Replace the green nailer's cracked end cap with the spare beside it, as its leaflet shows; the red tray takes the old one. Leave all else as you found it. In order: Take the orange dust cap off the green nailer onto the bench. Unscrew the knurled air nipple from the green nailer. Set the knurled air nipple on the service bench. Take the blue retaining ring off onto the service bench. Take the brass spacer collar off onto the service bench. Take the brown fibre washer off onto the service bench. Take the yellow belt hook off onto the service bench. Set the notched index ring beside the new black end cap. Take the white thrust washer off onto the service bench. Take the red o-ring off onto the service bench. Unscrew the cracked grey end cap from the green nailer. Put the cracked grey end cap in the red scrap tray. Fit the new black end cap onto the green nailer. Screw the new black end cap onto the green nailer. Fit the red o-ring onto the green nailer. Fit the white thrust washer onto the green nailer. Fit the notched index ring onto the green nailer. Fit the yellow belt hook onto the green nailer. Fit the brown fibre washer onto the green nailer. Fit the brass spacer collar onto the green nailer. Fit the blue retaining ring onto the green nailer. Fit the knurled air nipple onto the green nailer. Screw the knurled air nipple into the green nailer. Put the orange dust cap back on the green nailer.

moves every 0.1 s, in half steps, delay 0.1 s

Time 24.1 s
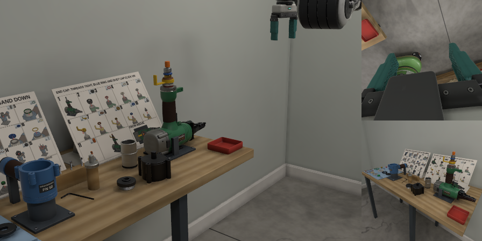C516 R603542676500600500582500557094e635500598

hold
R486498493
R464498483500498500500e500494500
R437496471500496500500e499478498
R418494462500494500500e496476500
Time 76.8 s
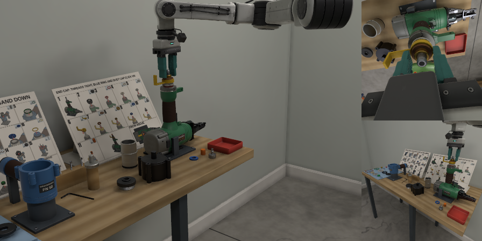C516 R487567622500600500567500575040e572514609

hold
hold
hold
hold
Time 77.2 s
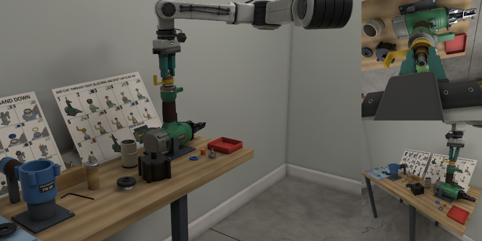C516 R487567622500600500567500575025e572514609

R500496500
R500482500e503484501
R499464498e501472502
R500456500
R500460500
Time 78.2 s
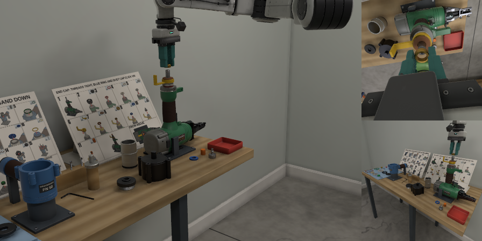C516 R487557622500600500567500575025e572508609

R539502459
R555514441e560514507
R562532432e565522504
R560558437e559538500
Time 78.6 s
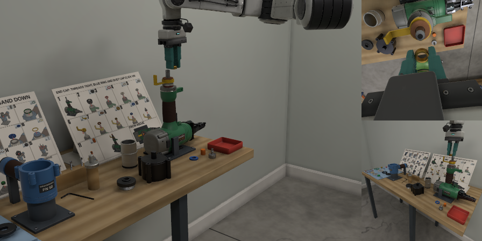C516 R498561611500600501567500575025e583512610

R551580447e550556495
R539596459e538560492
R529602468e528558490
R525604472
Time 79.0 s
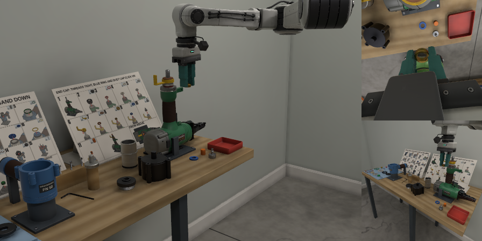C516 R506577602500600500567500575025e592524609

R524606474
R524606474
R524606474e517558479
R522604475e517552479
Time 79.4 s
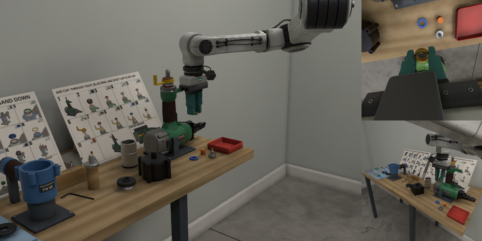C516 R511600597500600500567500575025e596537605

R523604477e516556476
R520606480e512556473
R513604485e504552474
R508586492e499542478
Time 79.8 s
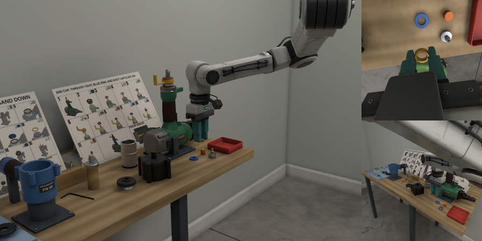C516 R515623592500600500567500575025e599549599

R503564497e497532484
R502542499e497520488
R501528497e497512493
R500512500
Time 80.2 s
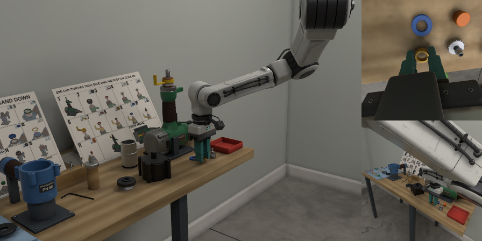C516 R516637591500600500566500575025e598554597

hold
hold
R500500500500500500515
hold
hold
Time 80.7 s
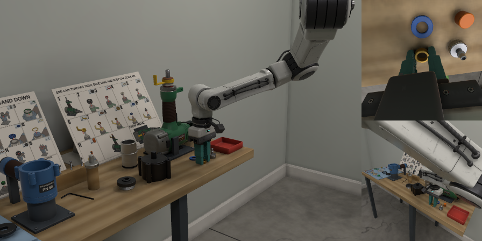C516 R516637591500600500566500575027e598554597

hold
R500500500
hold
R500486500
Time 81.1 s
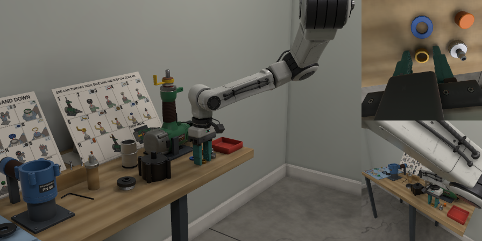C516 R516637592500600500566500575040e598554597

R500460500
R498430505500500500512
R491406510
R486394513e495446528
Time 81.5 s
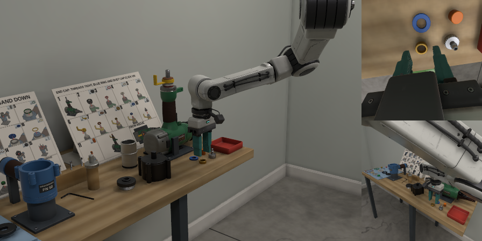C516 R515624593500600500566500575040e599549599

R481390517e487440530
R479392522e483440527
R477392523e482440523
R477392523e481440521
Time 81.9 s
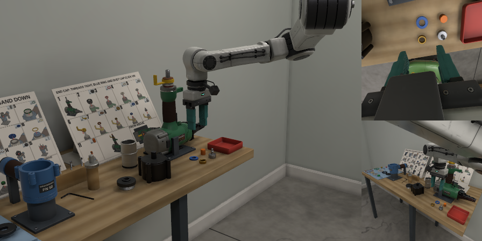C516 R511601597500600500566500575052e596536605

R478392525e478442519
R478394525e477440517
R477392523e476434515
R474394526e473436512
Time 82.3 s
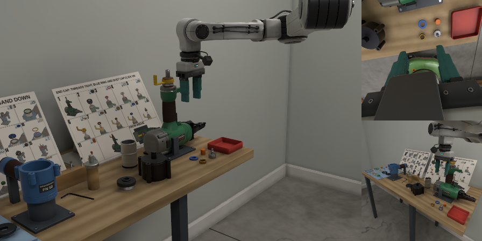C516 R506578602500600500566500575052e592522609

R471398532e469438509
R460410544e457442506
R446426556e446448502
R442454562
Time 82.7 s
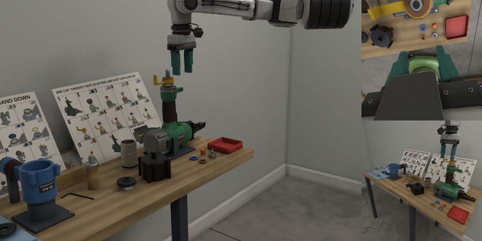C516 R497558611500600500566500575052e583510610

R444484562
R455516548
R472546530
R487558515
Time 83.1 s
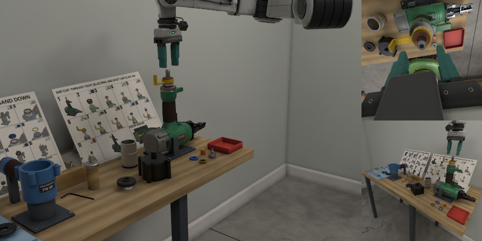C516 R487562622500600499566500575052e572510609

R496552506
R500534500
R502518499
hold
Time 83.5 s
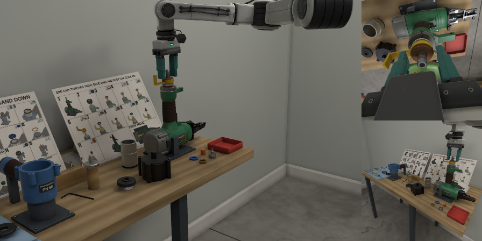C516 R487568622500600500566500575052e572515609

hold
R500500500500500500460
R500500500500500500460
R500500500500500500460
hold
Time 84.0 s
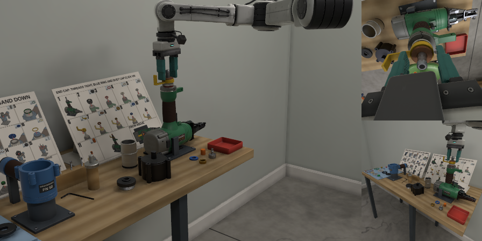C516 R487568622500600500566500575038e572515609

R502500499500500500460
R502498499500500500490
R500496500500500500490e503488501
R499478498500500500490e501478502
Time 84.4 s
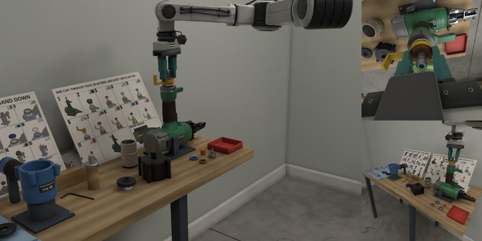C516 R487568622500600500566500575037e572515609

R500458500
R500450500
R500456500
R499474498
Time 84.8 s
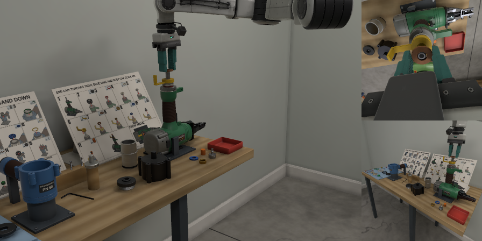C516 R487559622500600500566500575037e572510609

R500490500
hold
hold
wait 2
R508498474
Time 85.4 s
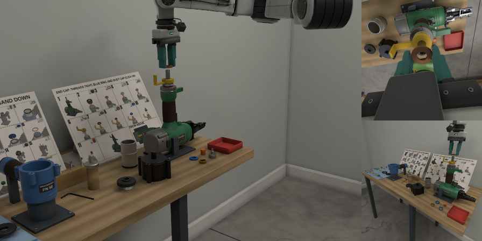C516 R487558622500600500566500575037e572509609

R516500447
R524514426
R527534416e529524502
R523560422e524534500
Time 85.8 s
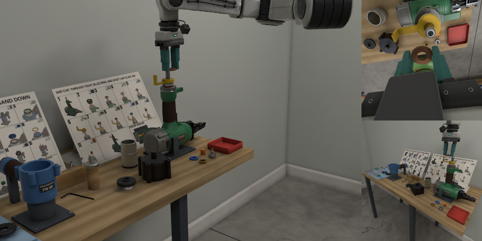C516 R492561608500600500566500575037e577512610

R519582439e516546497
R513598455e510560493
R511602469e511562491
R507606475e508562488
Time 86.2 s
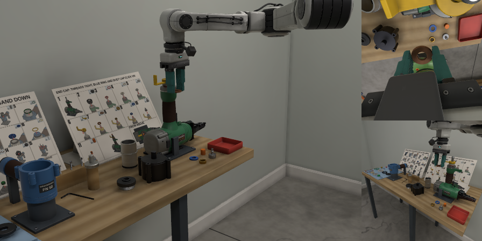C516 R495584597500600500566500575037e580524608

R507606477e507560486
R507606477e504560483
R508606479e503560481
R506606480e502558480
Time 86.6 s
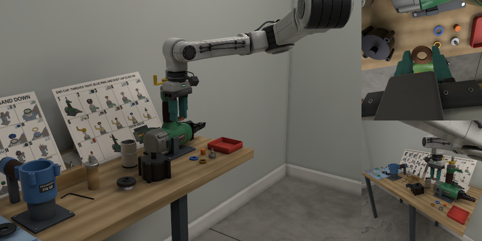C516 R496604593500600499566500575037e581537605

R506606480e501558478
R505604482e498556475
R503600488e495552474
R501584493e495540478
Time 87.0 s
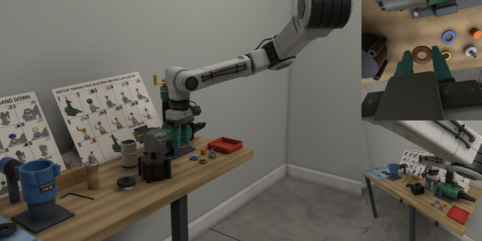C516 R497629589500600499566500575037e580549600

R503564497e495530485
R502540499
R500526500
hold
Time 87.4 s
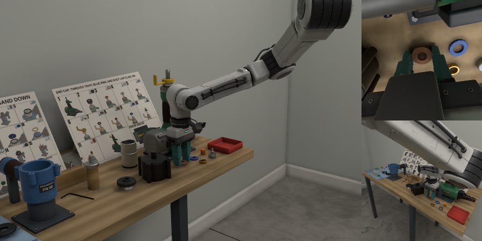C516 R497637589500600499566500575037e579554597

R500502500
hold
hold
R500500500500500500515
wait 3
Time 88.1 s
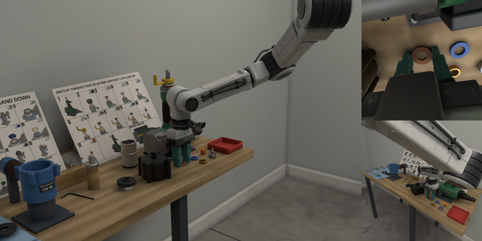C516 R497638589500600500566500575038e579554597

hold
hold
R500486500
R500462500
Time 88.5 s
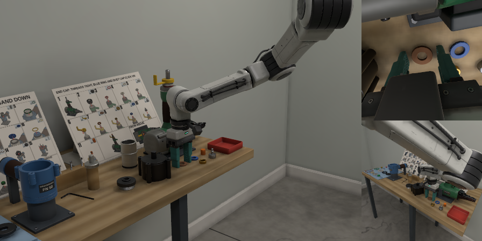C516 R497638589500600500566500575052e579553597

R500434504500500500506
R499412507e506454524
R498400510e503446527
R496394515e502444525
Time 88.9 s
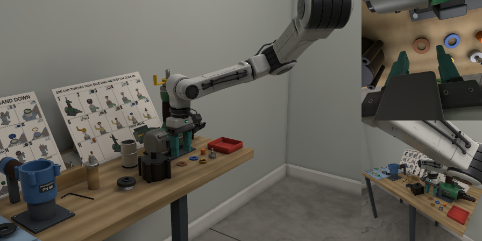C516 R497622590500600500566500575052e581545602

R495394518e499446522
R494394520e496442521
R494396520e495442519
R494394520e492442517
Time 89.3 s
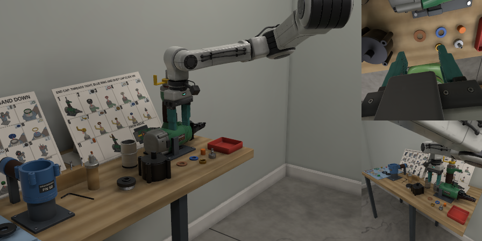C516 R496600594500600500566500575058e581533606

R494394520e493444514
R494396520e492442512
R493396523e491440510
R492396527e491438508
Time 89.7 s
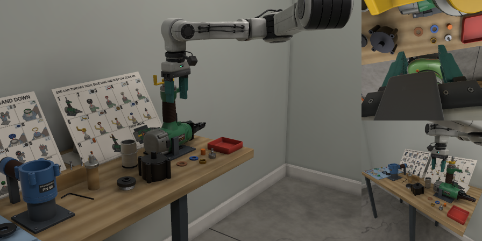C516 R494577599500600500566500575058e580520609

R488404538e487440506
R483418556
R478442571
R475470578
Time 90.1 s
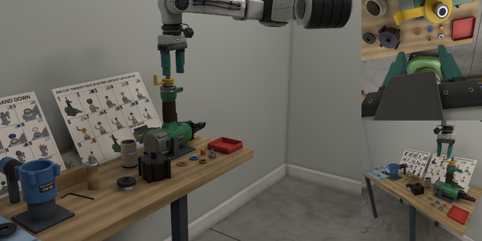C516 R491558608500600500566500575058e576510610

R478502571
R485530550
R493550529e495518498
R497558512
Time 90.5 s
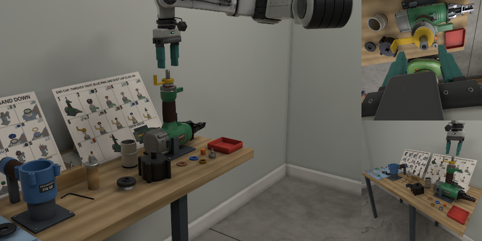C516 R488560621500600499566501575058e572511609

R499550503
R499536498
R502520499
R502508499
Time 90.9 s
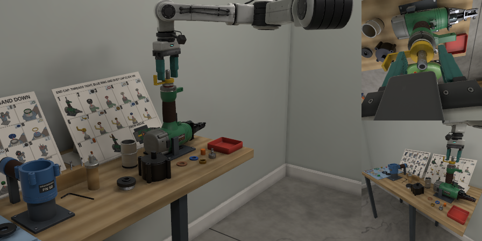C516 R487570622500600499566500575058e572516609

hold
hold
R500498500500500500460
R500498500500500500460
R500500500500500500460
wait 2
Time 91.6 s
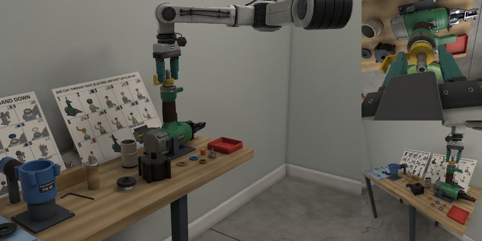C516 R487570622500600500566500575058e572516609

hold
hold
R499498498500500500460
R499498498500500500460
